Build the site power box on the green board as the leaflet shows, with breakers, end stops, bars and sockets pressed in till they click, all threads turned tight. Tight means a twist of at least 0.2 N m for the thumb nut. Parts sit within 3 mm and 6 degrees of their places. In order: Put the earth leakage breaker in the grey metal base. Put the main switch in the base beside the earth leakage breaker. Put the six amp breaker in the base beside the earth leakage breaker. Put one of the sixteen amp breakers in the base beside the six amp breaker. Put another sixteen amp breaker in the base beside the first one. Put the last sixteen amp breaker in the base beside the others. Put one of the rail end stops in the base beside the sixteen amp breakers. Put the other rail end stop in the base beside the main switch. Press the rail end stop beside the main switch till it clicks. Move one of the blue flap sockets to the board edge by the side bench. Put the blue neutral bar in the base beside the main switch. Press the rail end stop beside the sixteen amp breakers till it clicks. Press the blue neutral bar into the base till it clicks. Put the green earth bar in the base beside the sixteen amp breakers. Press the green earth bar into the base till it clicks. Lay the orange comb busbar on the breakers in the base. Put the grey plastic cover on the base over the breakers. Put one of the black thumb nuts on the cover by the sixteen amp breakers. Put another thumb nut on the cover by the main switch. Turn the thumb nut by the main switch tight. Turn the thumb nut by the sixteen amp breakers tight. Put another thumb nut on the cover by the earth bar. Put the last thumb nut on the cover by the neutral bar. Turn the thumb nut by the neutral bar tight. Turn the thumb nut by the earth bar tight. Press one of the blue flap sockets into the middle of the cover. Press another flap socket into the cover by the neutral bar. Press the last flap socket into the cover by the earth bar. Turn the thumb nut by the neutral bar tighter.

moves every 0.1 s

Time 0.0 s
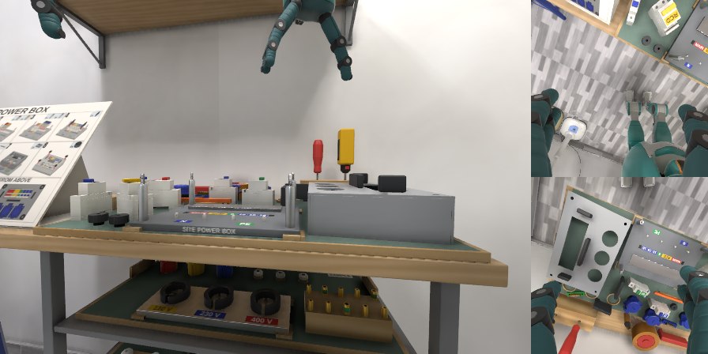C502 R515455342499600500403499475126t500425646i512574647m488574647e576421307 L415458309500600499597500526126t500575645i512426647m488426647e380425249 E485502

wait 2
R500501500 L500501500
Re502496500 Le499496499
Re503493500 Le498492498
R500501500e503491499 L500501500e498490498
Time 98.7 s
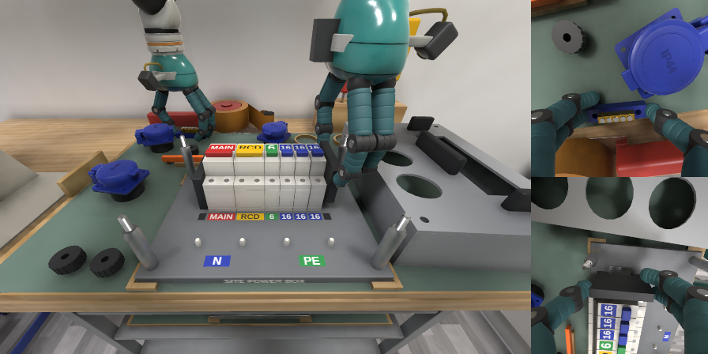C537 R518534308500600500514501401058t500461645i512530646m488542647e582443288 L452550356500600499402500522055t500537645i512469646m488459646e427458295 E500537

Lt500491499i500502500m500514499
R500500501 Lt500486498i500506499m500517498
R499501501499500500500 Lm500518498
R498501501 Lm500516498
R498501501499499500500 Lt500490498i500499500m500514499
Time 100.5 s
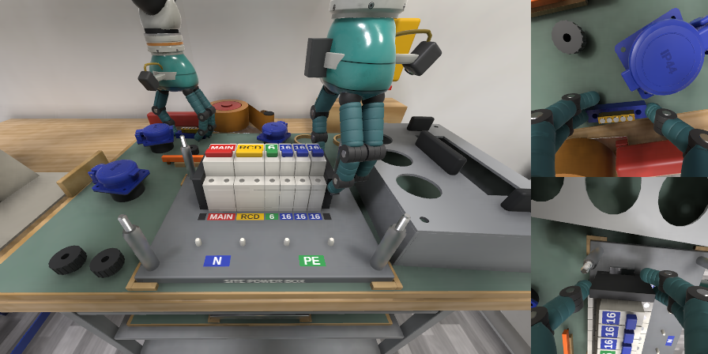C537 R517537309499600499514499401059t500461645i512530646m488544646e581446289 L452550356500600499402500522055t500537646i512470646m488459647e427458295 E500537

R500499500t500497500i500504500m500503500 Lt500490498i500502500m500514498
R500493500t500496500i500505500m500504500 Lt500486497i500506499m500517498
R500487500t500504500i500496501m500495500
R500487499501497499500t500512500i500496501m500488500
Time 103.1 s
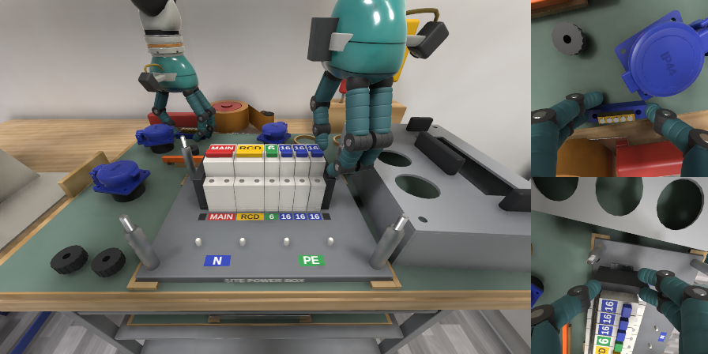C537 R517534309499600502521502402040t500471645i512528646m488529645e582444289 L452550356500600499402500522053t500536646i512474646m488459647e427459295 E500537

Lt500496499m500509499
Lt500495499
R500512499t500496501i500504500m500502503 L500499501t500491499i500501500m500513499
R500506499m500503503e496499501 L500494501t500485497i500505499m500516498
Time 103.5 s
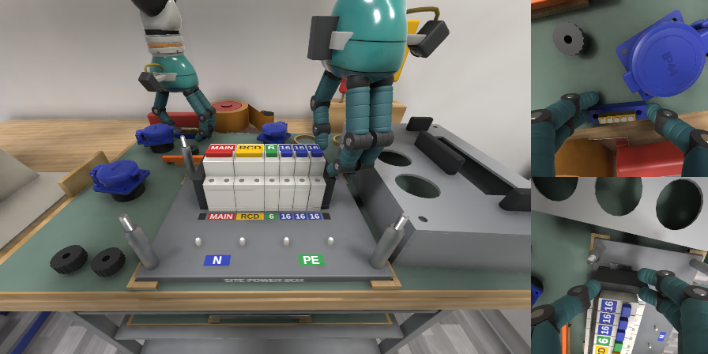C537 R517533309499600501521501402041t500470645i512528646m488528646e582444289 L452550356500600499402500522056t500537645i512470646m488459647e427458295 E500537

R501499499499500499500i500503500m500504503 L500487501i500506499m500517498
R500494500t500496501m500505503 L500473501500502500500
R500489500m500506502 L501463497500505500500t500487498
R504481499t500500499m500502499 L505458490500512500500m500518497
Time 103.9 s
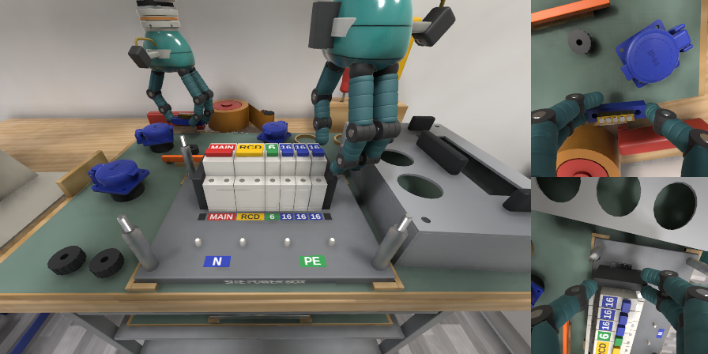C537 R517531308500600500521500402048t500466646i512531646m488532649e582442288 L453539356500600499403500526051t500535645i512475645m488459647e425450293 E500537

R509477498m500500498 L508461482500521500500
R517479496m500499498 L511471475500531500500
R524484495t500501500 L513482470499538500500
R522492496e519493488 L515492467499541500500e490483491
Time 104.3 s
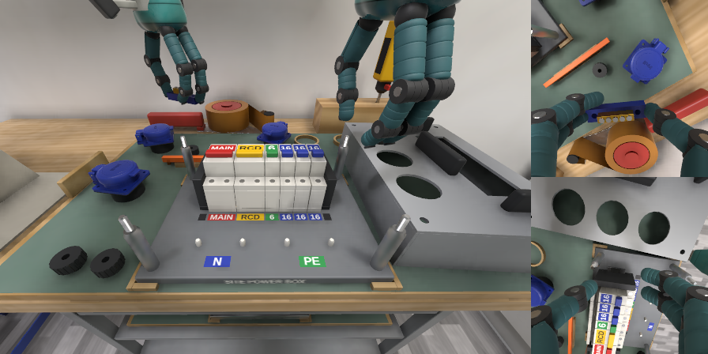C537 R524522307500600501521501402047t500467645i512531646m488532647e590437283 L457526345500600500424501565051t500535645i512475645m488458647e419438289 E500537

R515498497e511495492 L515498467500541500500
R507500498 L514501467500542500500
L514501467499542500500
L515501467499541500500
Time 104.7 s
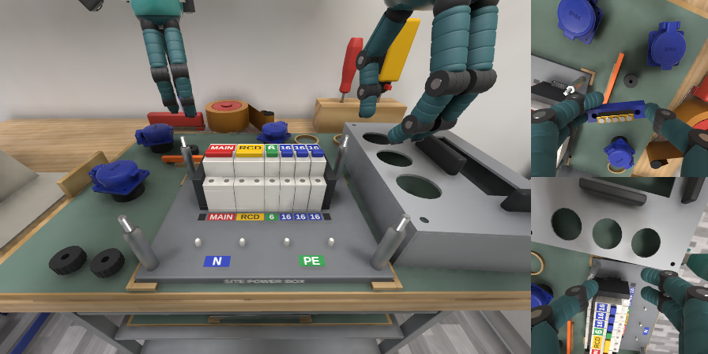C537 R528521306500600500521500402046t500468645i512531646m488531647e593436280 L464525331500600500478500598051t500535645i512475645m488458647e415433286 E500537

L515501467499541500500
L515501467500541500500
L515500467500542500500e499496498
R500501500 L515501467499542500500e501497499
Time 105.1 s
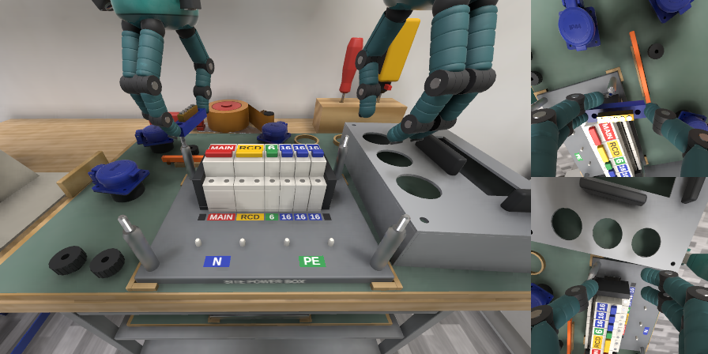C537 R528521306500600500521500402046t500468645i512531646m488531647e593436280 L470525316500600500541500591051t500535645i512475645m488458647e413432285 E500537

L516501467499542499500e502499500
L515501467499542499500e503499500
L514501467500541500500
L514501466500541500500
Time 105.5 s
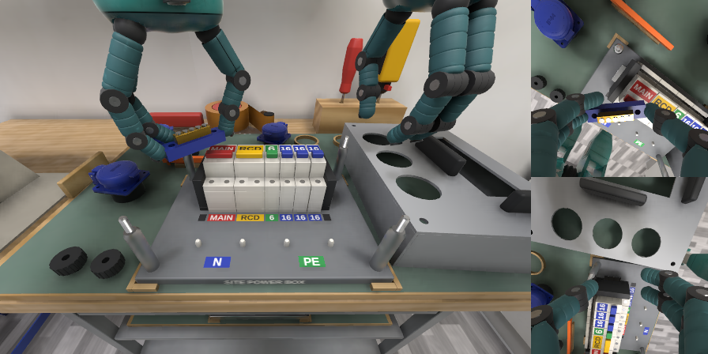C537 R528521306500600500521500402046t500468645i512531646m488531647e593436280 L477526301500600500587500548051t500535645i512475645m488458647e414431284 E500537

L515504467499540500500
L513513472499536500500
L510523477499530500500
L507531484500520499500e514516510
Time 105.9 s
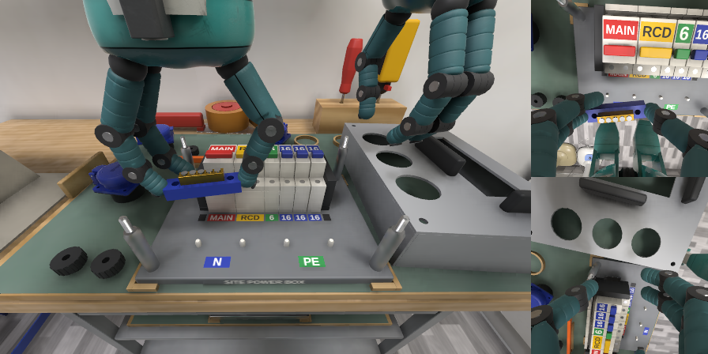C537 R528521306500600500521500402046t500468645i512531646m488531647e593436280 L483531289499600499600501495051t500535645i512475645m488458647e419435287 E500537

L504534491500510499500e514517510
L501527496500504500500
L500516500
L500507501
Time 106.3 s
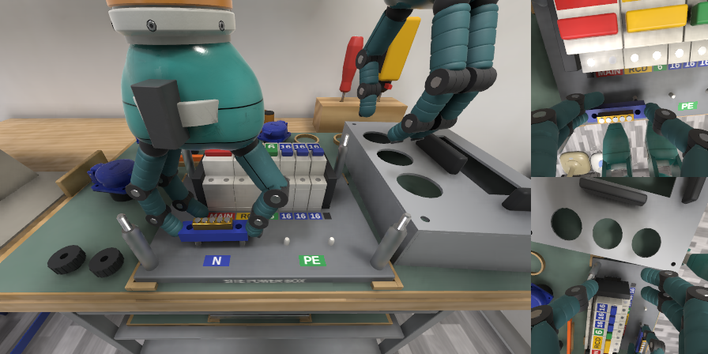C537 R528521306500600500521500402046t500468645i512531646m488531647e593436280 L484542287500600499599500486051t500535645i512475645m488458647e423440291 E500537

hold
hold
hold
hold
L501501501499501501500
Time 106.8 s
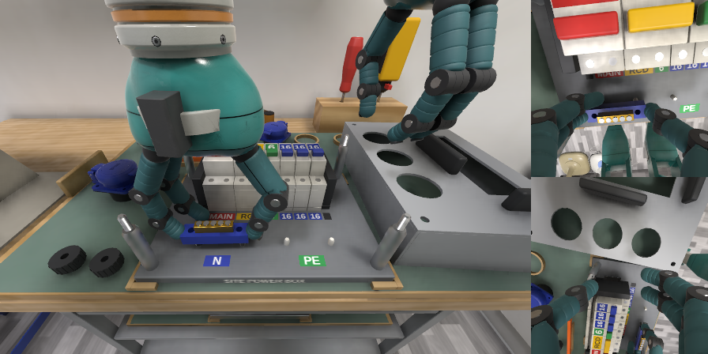C537 R528521306500600500521500402046t500468645i512531646m488531647e593436280 L484543287500600499599500486051t500535645i512475645m488458647e423441291 E500537

L501501502
L501502501
L501504500500500501500
L500506500
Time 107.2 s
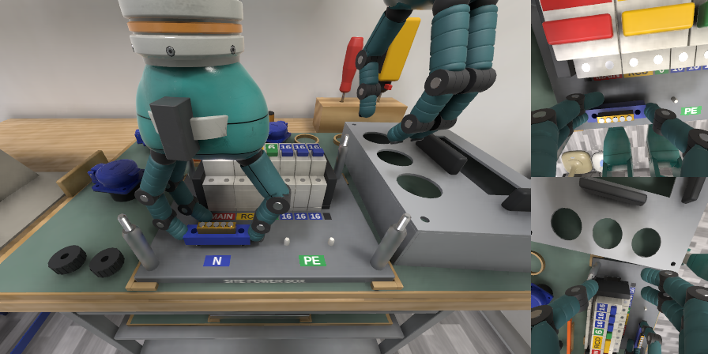C537 R528521306500600500521500402046t500468645i512531646m488531647e593436280 L484544287498600498599502485051t500535645i512475645m488458647e425442291 E500537

L500507501
L500507500
L500504500
L500501500
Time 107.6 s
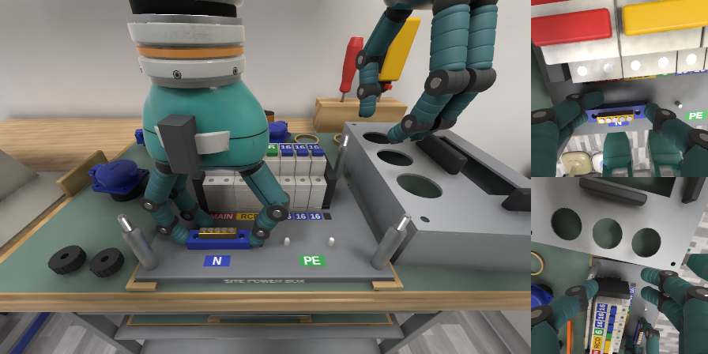C537 R528521306500600500521500402046t500468645i512531646m488531647e593436280 L484546287498600498599502485051t500535645i512475645m488458647e425443292 E500537

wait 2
Lt500494499m500510499
Lt500501500m500500501
L500500500t500502500i500498500m500499500
Lt500503500i500497500m500497500
Lt500503500i500495500m500497500
Lt500508500i500487501m500492500
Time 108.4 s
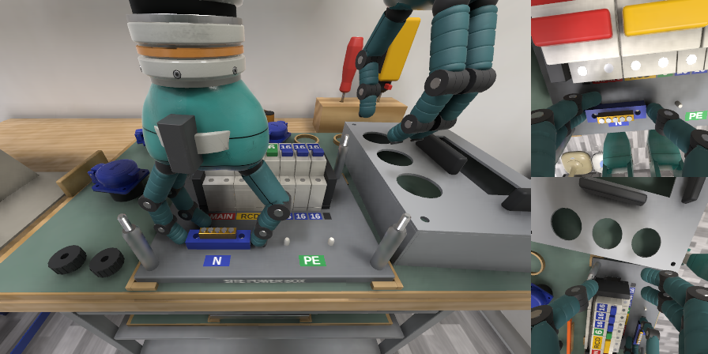C537 R528521306500600500521500402046t500468645i512531646m488531647e593436280 L484546287498600498599502485058t500539645i512472645m488455647e425443292 E500537

Li500484501m500494500
Li500486501m500498499
Lm500503500
Lm500505500
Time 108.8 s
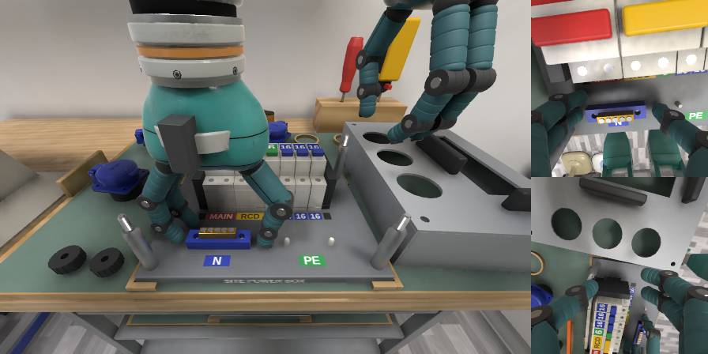C537 R528521306500600500521500402046t500468645i512531646m488531647e593436280 L484546287498600498599502485073t500545645i512457646m488451646e425443292 E500537

hold
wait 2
Li500499501
L500497500
L500491500
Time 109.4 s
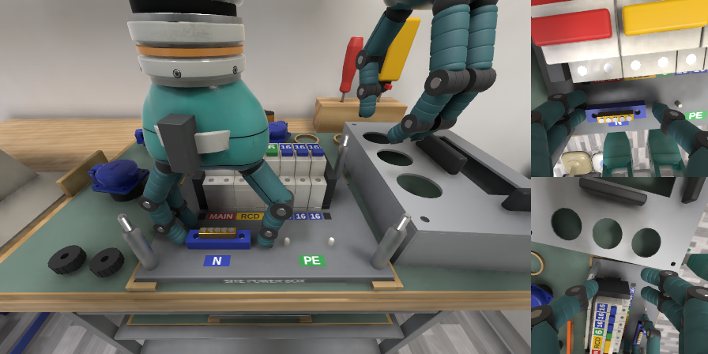C537 R528521306500600500521500402046t500468645i512531646m488531647e593436280 L484546287498600498599502485073t500545645i512455647m488455647e425443292 E500537

L500483500500497500500t500491500i500509500m500508500
L500475500500492500500t500488500i500512500m500512500
L499476499500483500500t500488500i500512500m500512500
L499485499500472500500t500488500i500512500m500512500e497486494
